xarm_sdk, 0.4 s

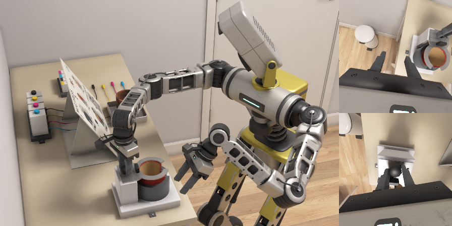R 581 -154 158, -1 0 -100, -10 -100 0, 32. L 532 71 206, 52 -25 -82, -44 -90 0, 52. Base. Camera 1419 961 1355, -56 -60 -57, -73 68 1
right.set_servo_cartesian([580.7, -154.5, 157.5, -179.9, 0.5, -5.6])
right.set_gripper_position(251)
left.set_servo_cartesian([531.7, 71.1, 206.2, -179.9, -35.1, -26.2])
left.set_gripper_position(404)
base.move(0.0, 0.0, 0.0)

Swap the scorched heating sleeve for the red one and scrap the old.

right.set_servo_cartesian([583.4, -154.4, 157.5, -179.9, 0.0, -56.5])
right.set_gripper_position(175)
left.set_servo_cartesian([532.2, 71.2, 205.8, -179.9, -35.1, -26.2])
base.move(0.0, 0.1, 0.0)
